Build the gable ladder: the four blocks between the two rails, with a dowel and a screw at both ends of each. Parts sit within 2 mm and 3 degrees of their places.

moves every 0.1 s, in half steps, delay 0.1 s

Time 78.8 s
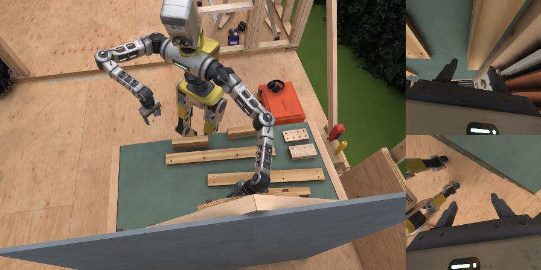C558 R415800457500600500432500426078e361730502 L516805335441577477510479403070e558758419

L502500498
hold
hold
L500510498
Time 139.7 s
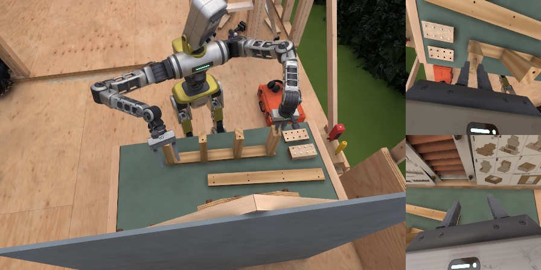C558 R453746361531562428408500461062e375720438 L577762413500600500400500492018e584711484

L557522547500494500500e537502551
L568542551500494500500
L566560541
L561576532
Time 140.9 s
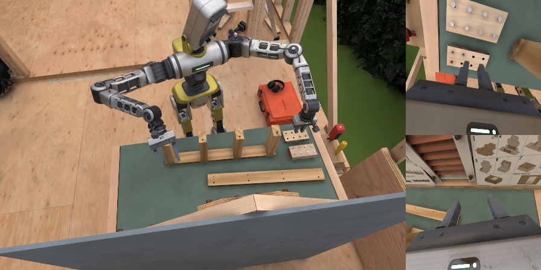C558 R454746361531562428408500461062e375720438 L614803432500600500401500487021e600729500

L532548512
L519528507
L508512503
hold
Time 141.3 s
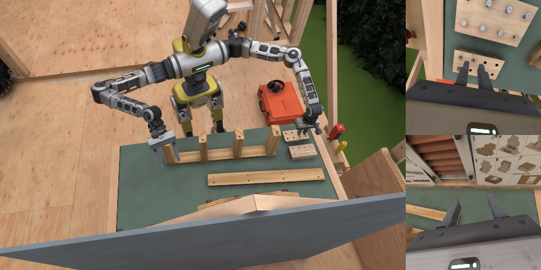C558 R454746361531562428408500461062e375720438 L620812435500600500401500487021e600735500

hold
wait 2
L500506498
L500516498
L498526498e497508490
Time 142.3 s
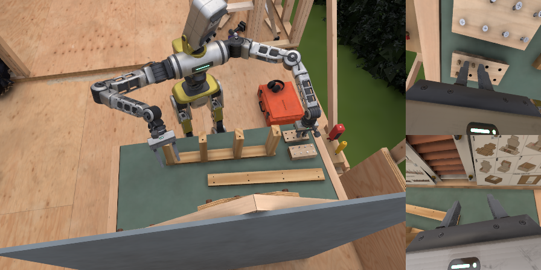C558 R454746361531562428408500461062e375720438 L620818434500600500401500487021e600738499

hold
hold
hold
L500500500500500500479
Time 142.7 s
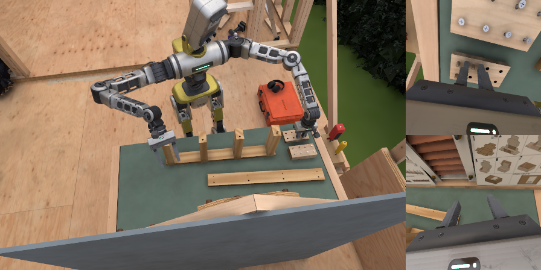C558 R454746361531562428408500461062e375720438 L620820434500600500401500487021e600738498

hold
hold
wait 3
L500488500
L500470500
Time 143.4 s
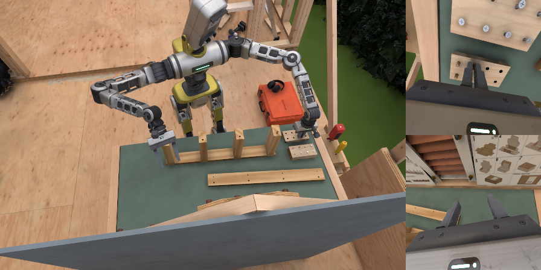C558 R454746361531562428408500461062e375720438 L620820434500600500401500487006e600738498

L500442500
L500420502
L500402502
L500392500500502502500e498450514
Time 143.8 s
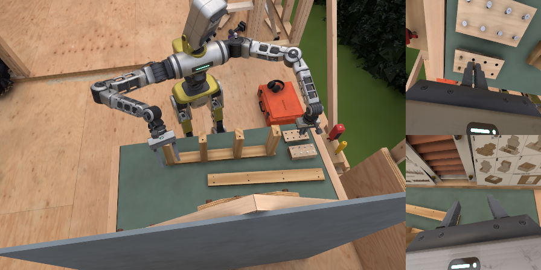C558 R454746361531562428408500461062e375720438 L620806435500600500401500487006e601731502

L500388500
L496388501
L486390500
L472394500500502500500
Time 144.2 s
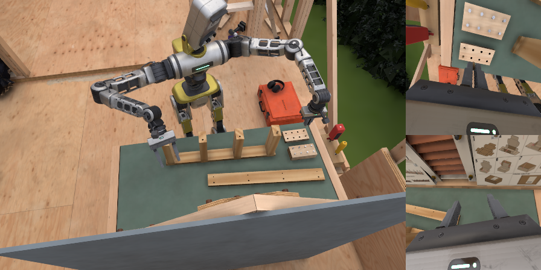C558 R454746361531562428408500461062e375720438 L620785435499600500401499488006e600723504

L446408504e492454513
L424426505
L406452505502502500500
L394474505
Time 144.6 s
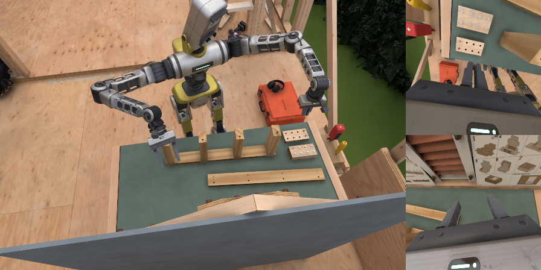C558 R454746361531562428408500461062e375720438 L609765435500600499401500489006e599714507

L389490503e492480503
L389496499e487476494
L388500492
L389500483500502500500
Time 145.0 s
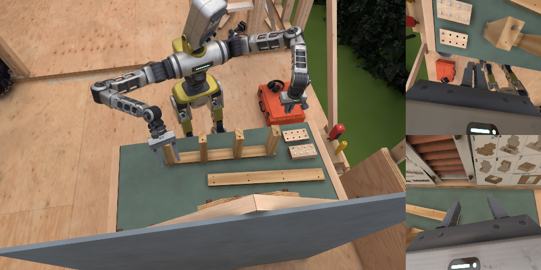C558 R454747361531562428408500461062e375720438 L586762436500600500401500490006e597710507

L391500471
L394500462e461480441
L399502454500502502500e452482434
L401500445e444486429
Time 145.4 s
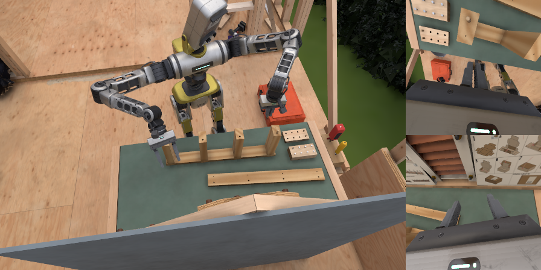C558 R454746361531562428408500461062e375720438 L560762429501600500400501491006e588705493

L406500436e437494426
L410500434e431498427
L416500437498502500500e432504433
L427500444e435506442
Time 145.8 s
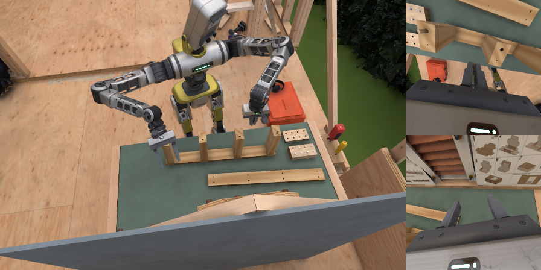C558 R454746361531562428408500461062e375720438 L543762418500600501400500491006e577704481

L448500459e450506461
L468500474e466504476
L486500488
L495500497
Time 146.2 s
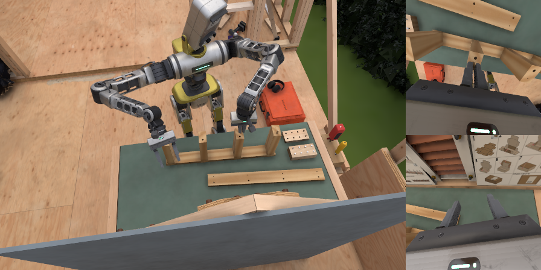C558 R453747361531562428408500461062e375720438 L531762409500600500400500492006e566705472

hold
hold
L502508498
L502516498
L502524498
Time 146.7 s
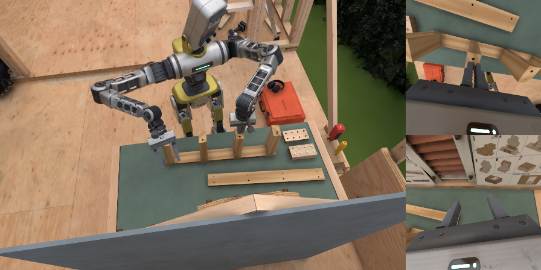C558 R454746361531562428408500461062e375720438 L530762408500600500400500492006e565706471

L500526498
L500524500
L500520500
L500514500
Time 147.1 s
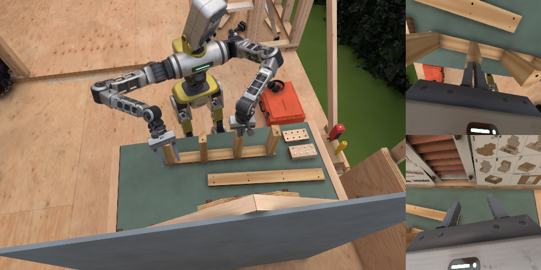C558 R454746361531562428408500461062e375720438 L530767408500600500400500492006e566708471

hold
hold
hold
hold
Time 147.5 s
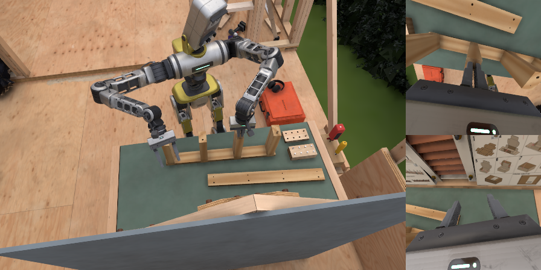C558 R454746361531562428408500461062e375720438 L530768407500600499400500492006e566708470

L500504502500500500512
hold
hold
hold
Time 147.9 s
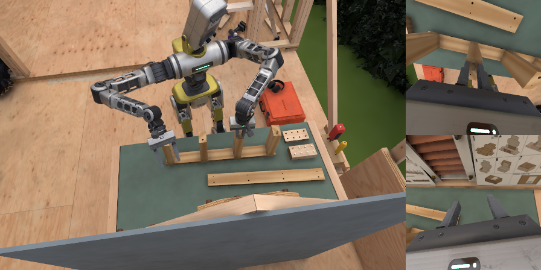C558 R454747361531562428408500461062e375720438 L530769408500600500400500492018e566709470

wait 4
L500492500
L500480500
L502470502
L507464505
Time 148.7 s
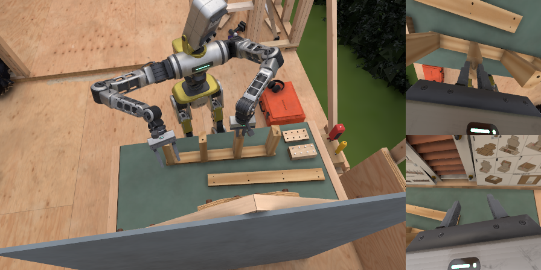C558 R454746361531562428408500461062e375720438 L531767408500600500400500492018e566708471

L520474515
L538498529e534488530
L559520544502500500503e554494543
L575530558e571502557
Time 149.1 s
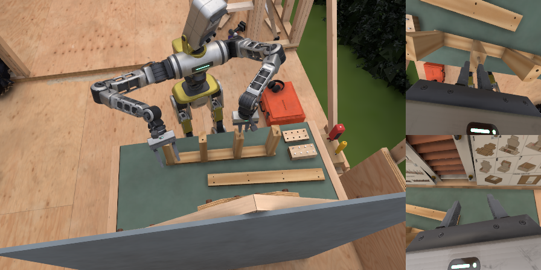C558 R453746361531562428408500461062e375720438 L535763411500600500400500492018e570705475

L584534565500498500500e576510566
L586534567e573514573
L586534565e565520572
L587538560e558524571
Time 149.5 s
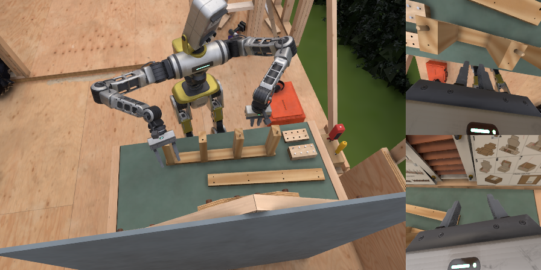C558 R454747361531562428408500461062e375720438 L552769424500600499400500491021e585707488

L590542554502498500500e550528568
L592546548e543530565
L593548542e537534559
L594550533500498500500e532536554
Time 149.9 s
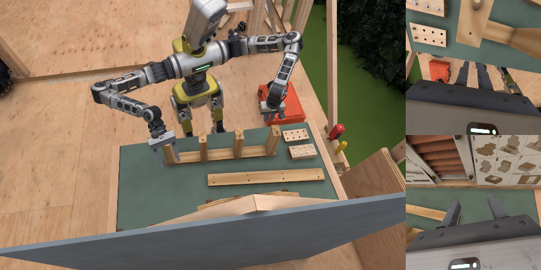C558 R454747361531562428408500461062e375720438 L571778436500600500400500491021e596713503

L597554527e524534541
L598556519
L597558513
L596560509500498498500
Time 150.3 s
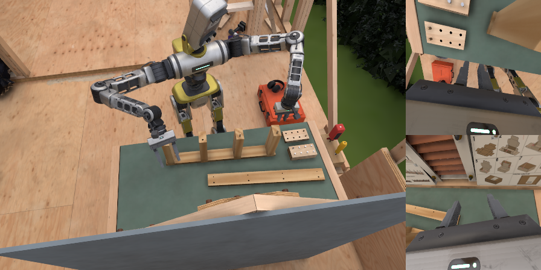C558 R454746361531562428408500461062e375720438 L591789442499600500401499490021e602720512

L596560505
L596560505500498500500
L589558504500498500500
L583554502
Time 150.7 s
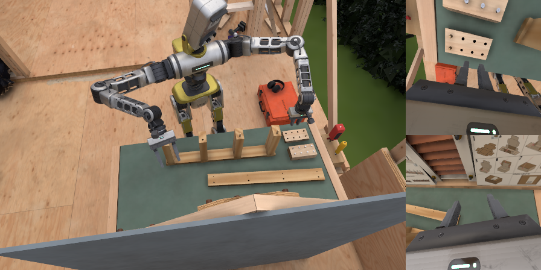C558 R454746361531562428408500461062e375720438 L612802443499600500401499489021e604728512

L569542502500498498500
L547528502
L524514501
L510506501
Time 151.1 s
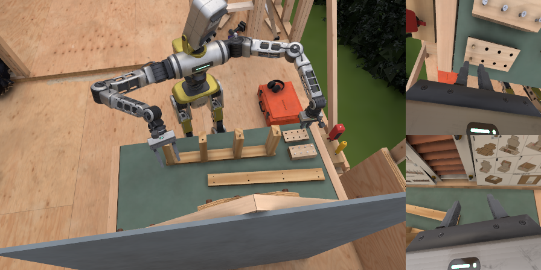C558 R454746361531562428408500461062e375720438 L626812444500600500401500487021e603734508

hold
hold
hold
L498506500
L498516500
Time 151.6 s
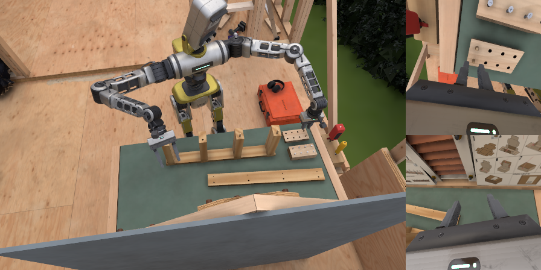C558 R454746361531562428408500461062e375720438 L627813444500600500401500487021e603735508

L500526498
L500530498
L498526500
L500520500
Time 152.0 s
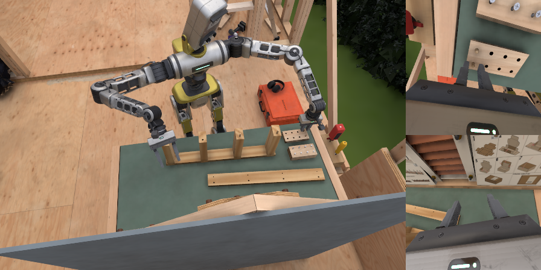C558 R454746361531562428408500461062e375720438 L627818444500600500401500487021e603737507

L500510500
L500504500
hold
L500500500500500500479
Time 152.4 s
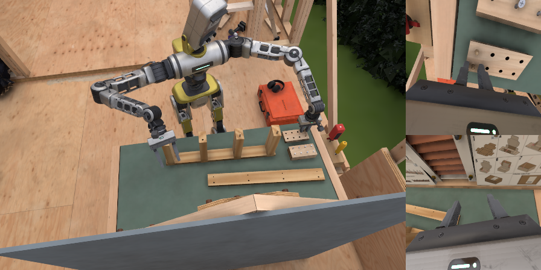C558 R454746361531562428408500461062e375720438 L627820444500600500401500487021e603738506

hold
hold
hold
hold
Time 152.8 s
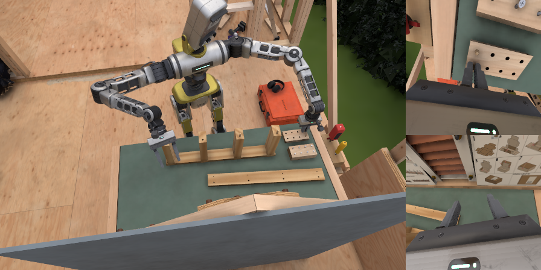C558 R454746361531562428408500461062e375720438 L627820444500600500401500487006e603738506

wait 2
L500490500
L500476500
L500452500498500498500
L502432500495500497500
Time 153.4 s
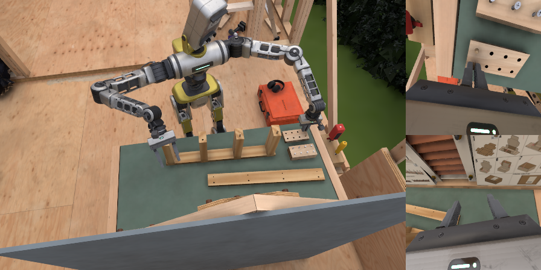C558 R454746361531562428408500461062e375720438 L627816444500600500401500487006e603737507

L504414497493500491500
L504402497488500486500e506456542
L503396495486500484500e502456546
L504398497486500484500e502466540
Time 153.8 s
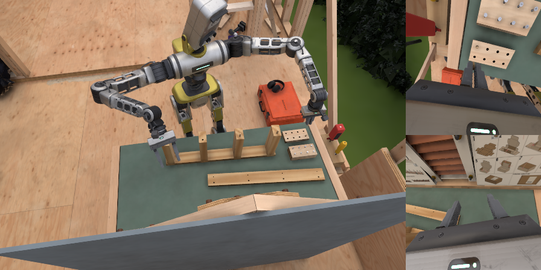C558 R454746361531562428408500461062e375720438 L628797443508599492401507487006e604730514

L506398497486500484500e500472540
L505396495485500482500
L503396495485500482500
L503398495486500484500
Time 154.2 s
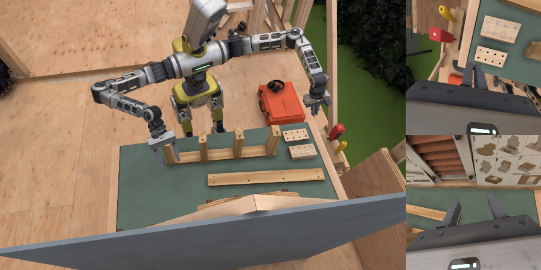C558 R454746361531562428408500461062e375720438 L629775443521596482403518486006e604723523

L506408497486500486500
L504420497488500486500e496480513
L502442498492500489500e495482509
L502464498495500495500e497488505
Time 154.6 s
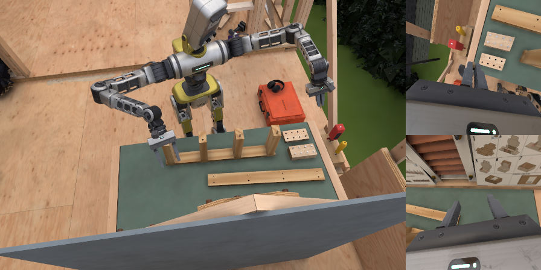C558 R454746361531562428408500461062e375720438 L630755442531591472405528483006e603719528

L502486498498500498500
L502496500
L500500500
hold
B500500499
B500500492
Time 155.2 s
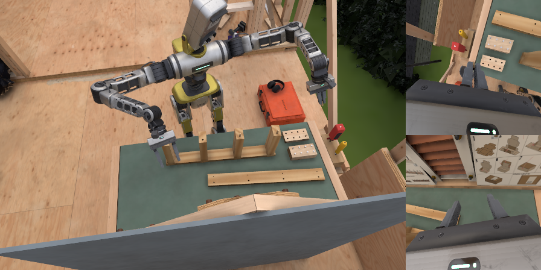C558 R454746361531562428408500461062e375720438 L630753442532590471406528483006e603718528

B500500479
R498500500 L498500498 B500500464
R496500501 B500500451
R496500501 L497500496 B500500440
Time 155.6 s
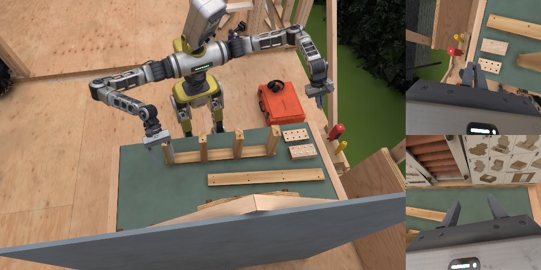C558 R442746364525562426405500468062e368720448 L624753430530590469405528490006e604718516

B500500432
R498500500 B500500427
B500500425
B500500427
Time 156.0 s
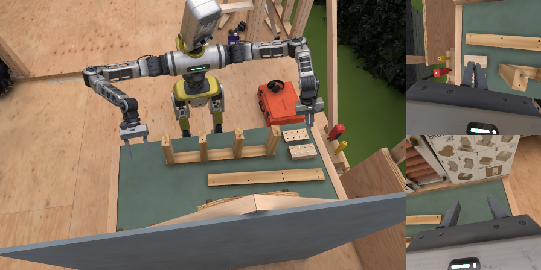C558 R415746372512562422401500485062e358720466 L606754406524590464404528507006e601718495

B500500433
B500500442
B500500453
R502500500 B500500466
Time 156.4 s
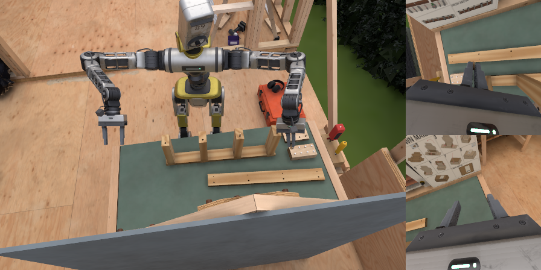C558 R387746387496562422400500505062e350720491 L580753382516590460408528526006e594718471

R502500498 L502500502 B500500480
R504500497
R504500497 L504500501
hold
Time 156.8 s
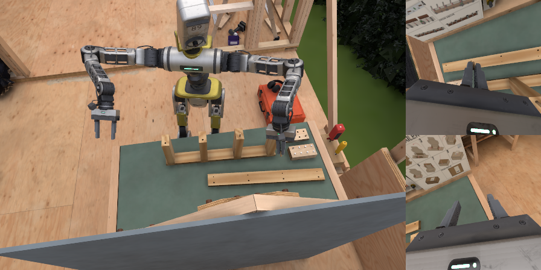C558 R378746393491562422401500512062e348720499 L571753375514590459410528532006e591718463

hold
hold
L488500502
L473502506502498502500
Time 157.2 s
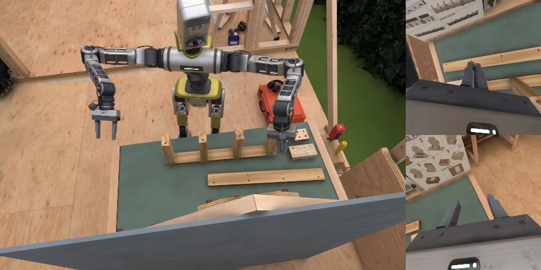C558 R378746393491562422401500511062e348720498 L571753376514590459410528532006e591718463

L445504512505494503500
L419506515507490505500
L402508518509490505500
L394508521511490505500e460470463
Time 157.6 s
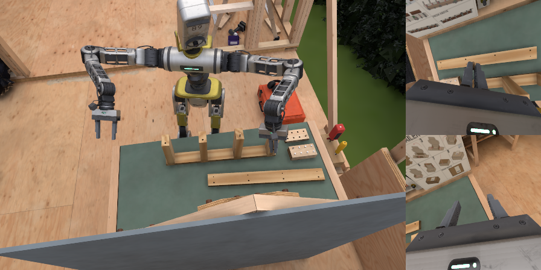C558 R378746393491562422401500512062e348720499 L561754378513591462408526529006e588716460

L390506521511490507500e454468462
L390506521509490507500e450472461
L390508521509488507500e446476459
L390508521509488507500e442478460
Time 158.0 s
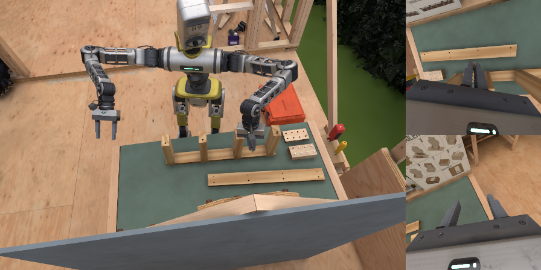C558 R378747393491562422401500512062e348720499 L538756382512595470405520524006e579710452

L390508521509490507500e438482460
L392506519509490507500e432484461
L392506519509490507500e428486464
L390506521509488507500e425488466
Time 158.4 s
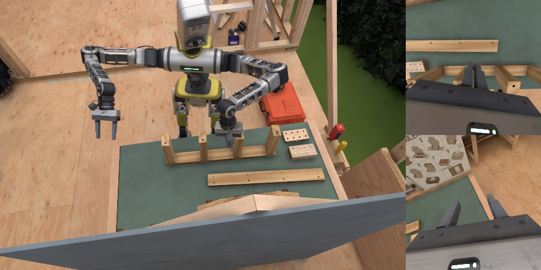C558 R378746393491562422401500512062e348720499 L514757387510597477402514517006e566706444

L390506521509488507500e421492469
L390506521509490507500e419496471
L392508521509490507500e416498475
L390506521509490507500
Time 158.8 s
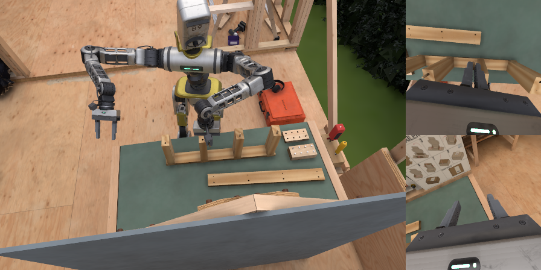C558 R378746393491562422401500512062e348720499 L491759391508599485401509509006e549704437

L390508521509490507500
L390506521509488507500
L390506520509488507500
L392506519509490507500e401514502
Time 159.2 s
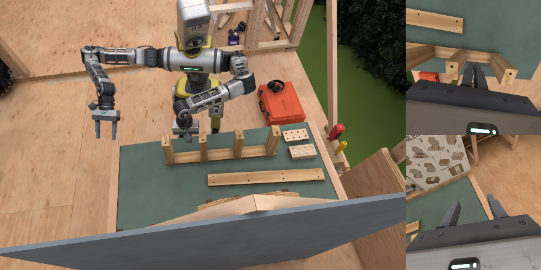C558 R378746393491562422401500512062e348720499 L468760396505600492400505501006e529706433

L398506518509490505500e405514511
L409506517507492505500
L435504513505494505500
L461502508503496504500
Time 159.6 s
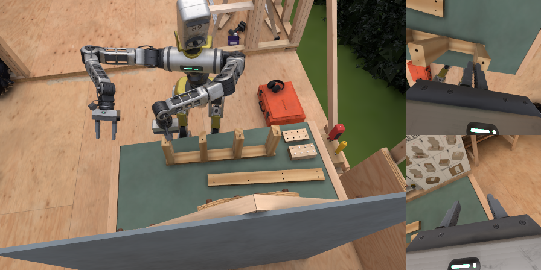C558 R378746393491562422401500512062e348720499 L446761400501600499400501494006e509710435

L482500502
hold
L500500500
hold
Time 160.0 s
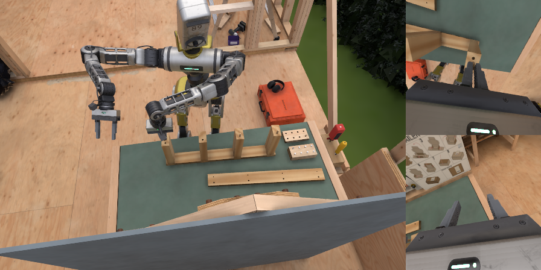C558 R378746393491562422401500511062e348720499 L440762401500600500400500493006e504711436

hold
L502508498
L501516496
L503524495
L502526498
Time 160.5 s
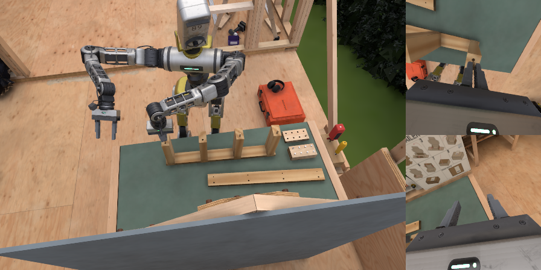C558 R378746393491562422401500511062e348720499 L441764401499600500400500493006e504712435

L502526498
L500522498
hold
L500510500
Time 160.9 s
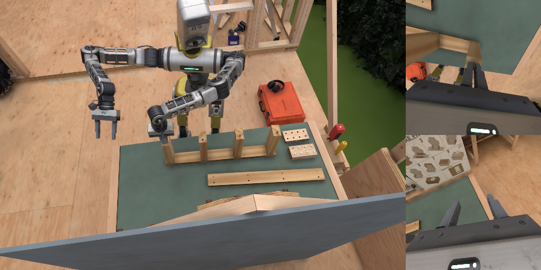C558 R378746393491562422401500512062e348720499 L441768400499600500400499493006e505714434

hold
hold
hold
hold
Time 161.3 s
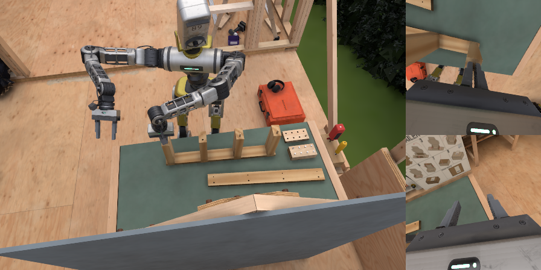C558 R378746393491562422401500511062e348720499 L441769400500600500400500492006e505715434

L500500502500500500512
hold
hold
L500500498
hold
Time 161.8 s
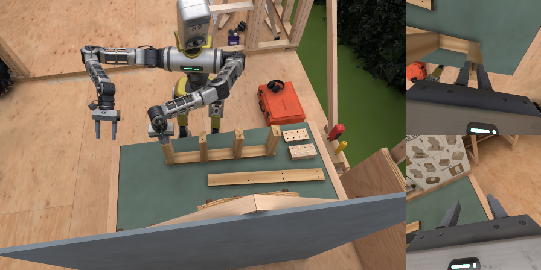C558 R378746393491562422401500511062e348720499 L441769401500600500400500493018e505715434

L500500500
hold
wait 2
L500492500
L500484500
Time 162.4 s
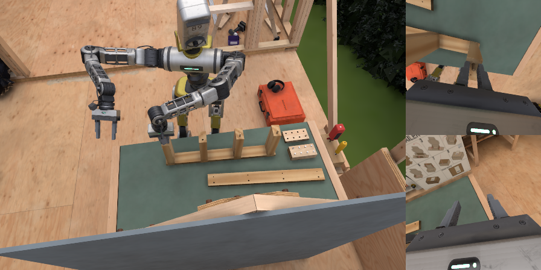C558 R378746393491562422401500511062e348720499 L441769401500600500400500493018e505715434

L500472500
L500466500
L500470500
L500480500
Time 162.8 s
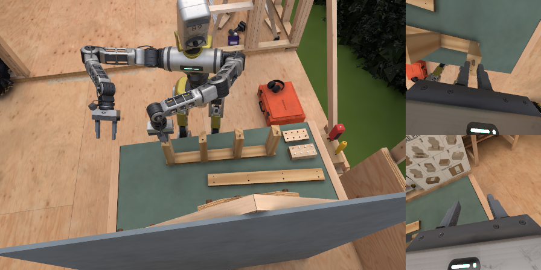C558 R378746393491562422401500511062e348720499 L441763400500600500400500492018e505713435

L500490500
L500496500
hold
hold
B500500504
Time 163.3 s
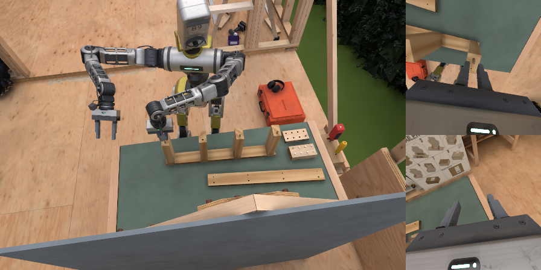C558 R378746393491562422401500511062e348720499 L441761400500600500400500492018e504712435

B500500516
B500500534
R504500497 L504500497 B500500550
B500500561
